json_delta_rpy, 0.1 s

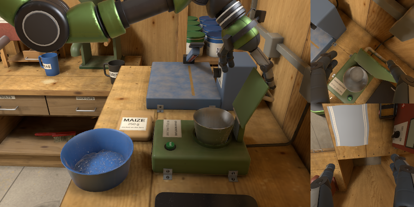R 529 -683 1086, 0 0 -100, 100 0 0, 126, tips 0 -75 146, 12 74 147, -12 74 147. L 781 324 1087, 35 24 -91, 57 -82 0, 116, tips 0 67 145, 12 -66 147, -12 -66 146. Camera 590 -293 1350, -5 87 -49, 100 5 -1

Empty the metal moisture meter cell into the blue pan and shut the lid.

{"left": {"position": {"x": -13.4, "y": 0.4, "z": 2.9}}}
